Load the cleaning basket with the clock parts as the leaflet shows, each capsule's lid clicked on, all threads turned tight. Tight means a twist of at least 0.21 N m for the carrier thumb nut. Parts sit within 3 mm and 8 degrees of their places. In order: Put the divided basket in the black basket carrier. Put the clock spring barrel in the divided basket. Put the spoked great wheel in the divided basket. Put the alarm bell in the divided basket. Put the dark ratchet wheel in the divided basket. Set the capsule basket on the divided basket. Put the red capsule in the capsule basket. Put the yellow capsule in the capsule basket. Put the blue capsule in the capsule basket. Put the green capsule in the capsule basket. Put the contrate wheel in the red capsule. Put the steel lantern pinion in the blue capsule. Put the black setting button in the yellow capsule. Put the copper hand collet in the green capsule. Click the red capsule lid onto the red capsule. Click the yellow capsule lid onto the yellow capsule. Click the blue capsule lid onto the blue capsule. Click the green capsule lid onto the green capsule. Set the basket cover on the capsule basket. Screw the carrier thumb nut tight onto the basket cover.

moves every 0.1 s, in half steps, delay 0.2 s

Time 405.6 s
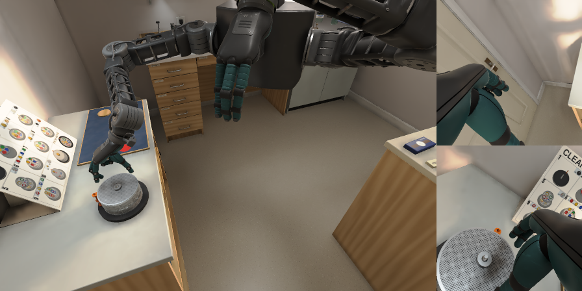C542 R406640372501600496406499466095t515490624i522604625m505597626r490540566e399575468 L506552343500600500540500592096t515512623i521394624m504394625r487393622e602535360

hold
hold
hold
hold
hold
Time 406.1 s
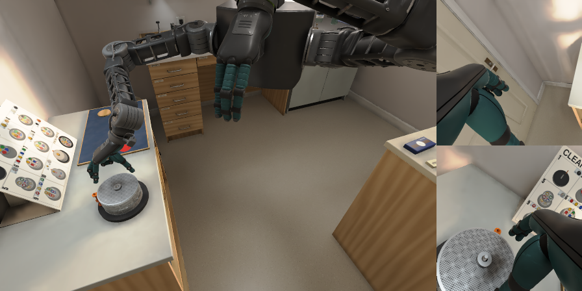C542 R406640372501600496406499466096t515488623i523606624m506606626r490540566e399575468 L506552343500600500540500592096t515512623i521394624m504394625r487393622e602535360

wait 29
R492502525t500510501i500492501m500494499
R483506554500498500500t500517501i500485501m500488500e490486552
R473508583502496500500t499515501i500487500m500488500
R470508596502496500500t499513500i500489500m500487500
R470510602500496500500t500514500i500488500m500488500
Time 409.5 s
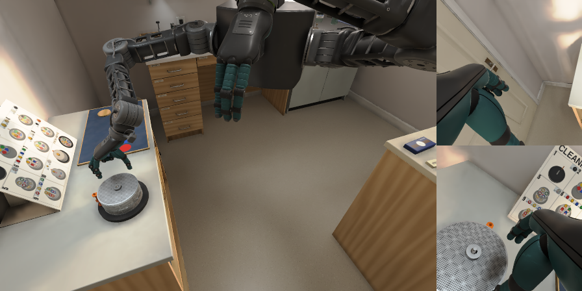C542 R404641380500600496406499465079t516501624i523594625m506597625r490540566e398574474 L506552343500600500540500592096t515512623i521394624m504394625r487393622e602535360

R469508607500496500500t500512500i500487500m500488500
R468508609502496500500t500505500i500490500m500488500
R467508607502494501500t500503500m500495500
R467510607t500498500i501500500
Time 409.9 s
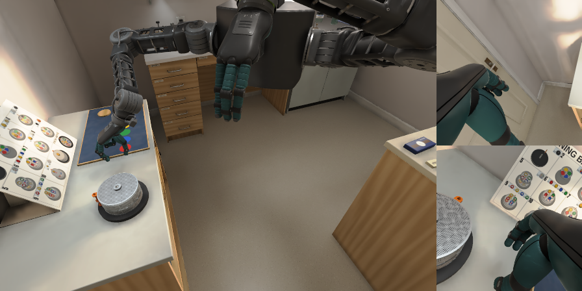C542 R397643402500600497407499462049t515516624i523579625m506582625r490540566e397571496 L506552343500600500540500592096t515512623i521394624m504394625r487393622e602535360

R467510607500496500500t500506499i500497499m500498499
R467510607500494500500t500502500i500499500m500497500
R467508607502494500500t501507499i500496499m500496499r500500499e556470593
R467508607502494500500t500499500i500501500m500501500r500500501
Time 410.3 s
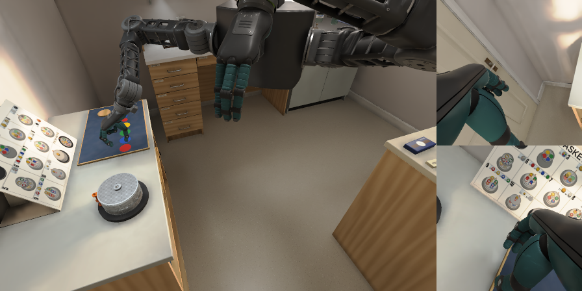C542 R390645424500600497409499459042t515519624i524575625m506577625r490540566e404564519 L506552343500600500540500592096t515512623i521394624m504394625r487393622e602535360

R467510607500494500500m500500501r500500501
R467508607500496502500i500502501
R467508607500496502500
R467508607500494500500e562462548
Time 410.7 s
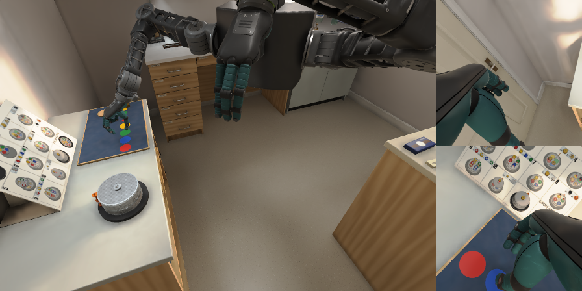C542 R383647447500600498411499454041t515519624i524575625m506576625r490540566e417556538 L506552343500600500540500592096t515512623i521394624m504394625r487393622e602536360

R467510607502494500500
R467508607502496500500
R467508607500496502500
R467508607500496502500
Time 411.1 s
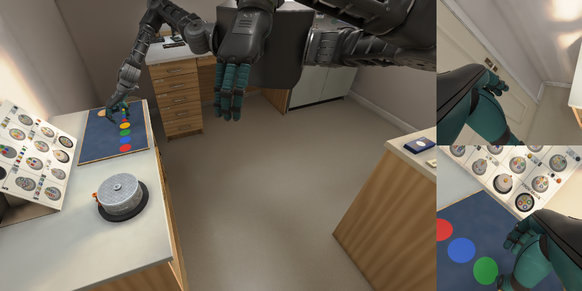C542 R376648470500600499413499451041t515519624i524575626m506575626r490540566e429548548 L506552343500600500540500592096t515512623i521394624m504394625r487393622e602535360

R467508607500494500500
R467508607502494500500
R465508606502496501500
R467508605500496502500
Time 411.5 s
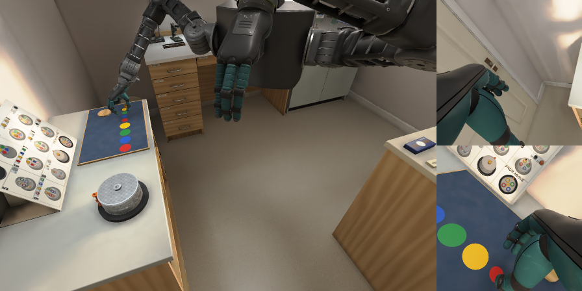C542 R368650493499600499415499447041t515519624i524575626m506575626r490540566e436539550 L506552343500600500540500592096t515512623i521394624m504394625r487393622e602535360

R469508605500496500500
R470510602500496500500
R471512592
R478520569502498501500
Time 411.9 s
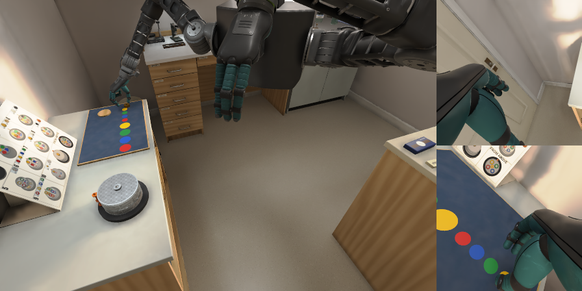C542 R361652515499600500417499445041t515519624i524575626m506575626r490540566e435534546 L506552343500600500540500592096t515512623i521394624m504394625r487393622e602535360

R486526545
R493518520
R498506507500500500500
hold
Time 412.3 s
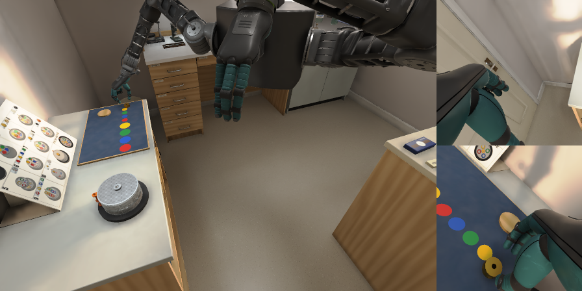C542 R357656529499600500417499444041t515519624i524575626m506575626r490540566e431537545 L506552343500600500540500592096t515512623i521394624m504394625r487393622e602535360

hold
R508516492
R513530486
R511534487
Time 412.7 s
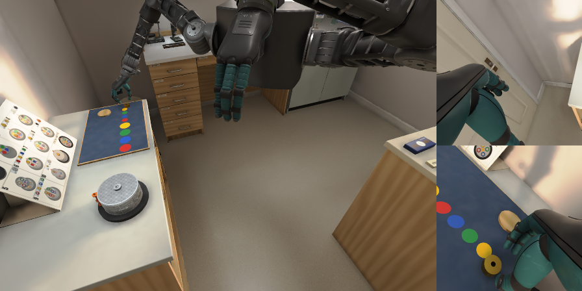C542 R357656529499600500417499444041t515519624i524575626m506575626r490540566e431538546 L506552343500600500540500592096t515512623i521394624m504394625r487393622e602535360

R505528495
R500516500
R500506500
hold
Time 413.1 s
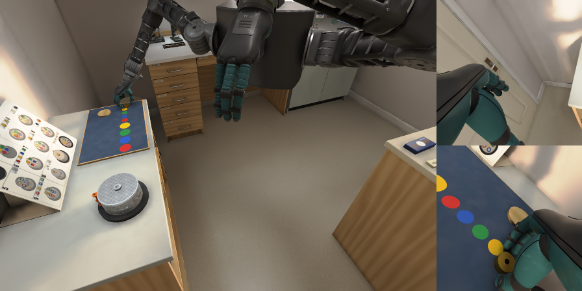C542 R359663527499600500417499444041t515519624i524575626m506575626r490540566e431543548 L506552343500600500540500592096t515512623i521394624m504394625r487393622e602535360

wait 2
Rt500505501i500495500m500494500
hold
Rt500505500i500494500m500494499
Rt500507500i500494500m500494500
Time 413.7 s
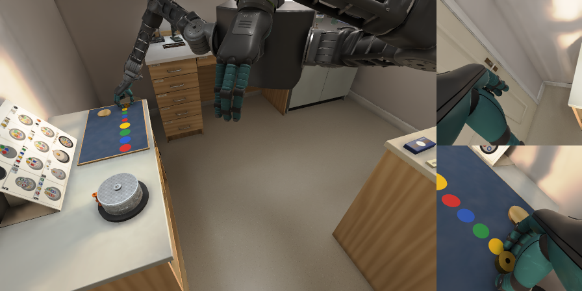C542 R359663527499600500417499444038t515519625i524572626m506572626r490540566e431543548 L506552343500600500540500592096t515512623i521394624m504394625r487393622e602535360

Ri500494500m500494500
Rt500507500i500494500m500500499
Rt500503499i500494499m500502499
Rt500508498i500498499m500496499r500500499
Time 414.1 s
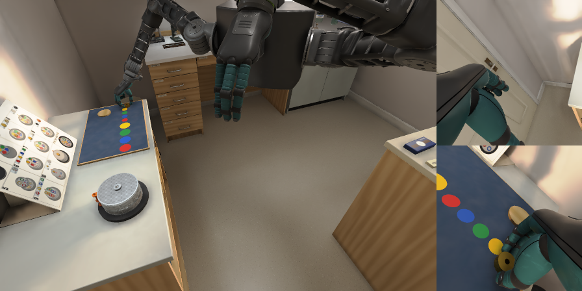C542 R359663527499600500417499444028t515523625i524566626m506565626r490540566e431543548 L506552343500600500540500592096t515512623i521394624m504394625r487393622e602535360

Rt501513497i499496498m500493499r500500497
Rt502518496i499494498m500492498
R500498500r500500497
R500480498t502516496r500500497
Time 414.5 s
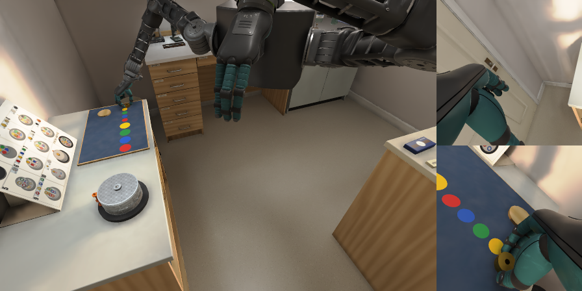C542 R359663527499600500417499444026t515524625i524564625m506564625r490540564e431543548 L506552343500600500540500592096t515512623i521394624m504394625r487393622e602535360

R500458492r500500497
R508446467500498500500r500500497
R517448436500494500500
R523466410500490500500i498493498r500501497
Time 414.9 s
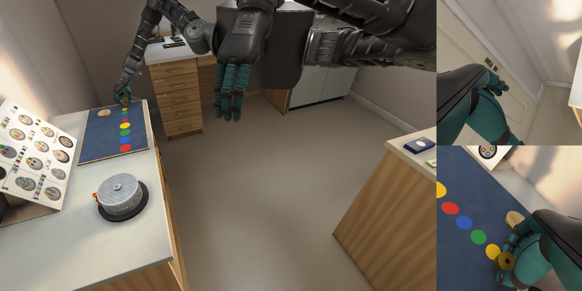C542 R359657525499600500417499444025t515525625i524565625m506565625r490540561e432539547 L506552343500600500540500592096t515512623i521394624m504394625r487393622e602535360

R526482399500488500500
R529490394500488500500
R529492394500486498500r500501498
R529492392500484498500
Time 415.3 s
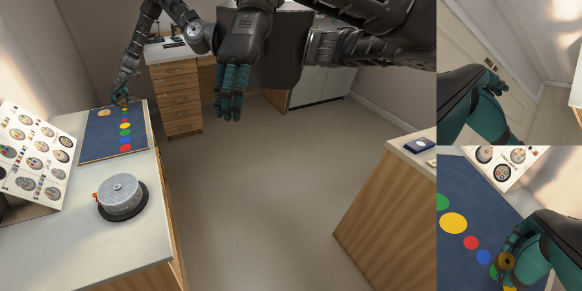C542 R365651506498600500422499438025t515525624i524565625m506565625r490541557e434533545 L506552343500600500540500592096t515512623i521394624m504394625r487393622e602535360

R527492392498484500500
R527492392498484500500
R529490394500484500500
R529490392500484500500
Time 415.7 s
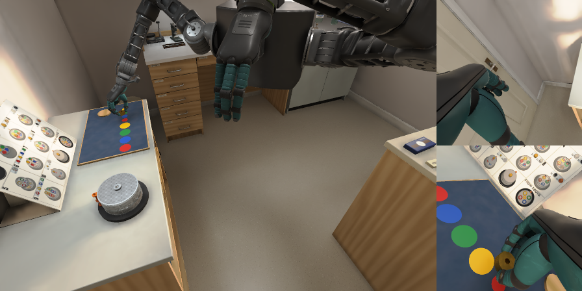C542 R371649483499600500429499429025t515525624i523565625m506565625r490542556e431534544 L506552343500600500540500592096t515512623i521394624m504394625r487393622e602535360

R527492392500484500500
R527492394500484500500
R529490394500482500500
R529490392500482500500
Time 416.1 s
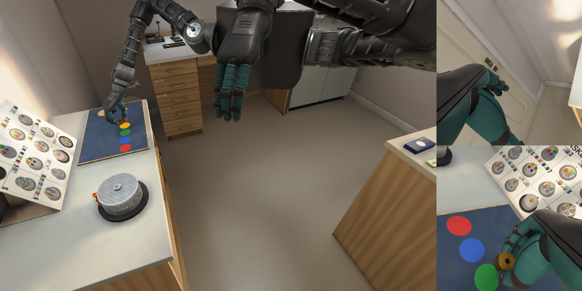C542 R377648461499600500438499422025t515525624i523565625m506565625r490542556e423536538 L506552343500600500540500592096t515512623i521394624m504394625r487393622e602535360

R527492392500482498500t501514497m500492497r500501500
R527490392498482499500
R527490394498484500500
R529490394500484500500
